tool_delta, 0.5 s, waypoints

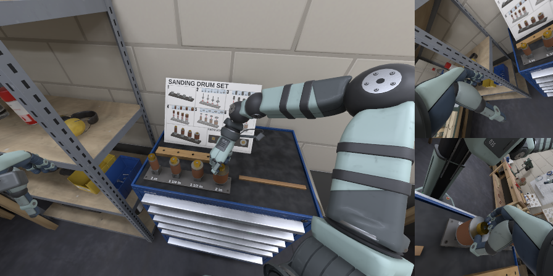R 48 449 326, 0 100 0, -65 -1 -76, 20, tips 14 17 91, 14 62 91, 5 37 62, -8 34 55. L -318 276 156, 0 100 1, 39 1 -92, 81, tips 13 10 103, 18 -89 104, 3 -89 105, -11 -90 102. Base. Camera 548, 0 68 73, 100 0 0

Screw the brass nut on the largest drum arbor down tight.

R499501501500500500491t501505500i501491501m500500500r500499500 L500499500 B500500500
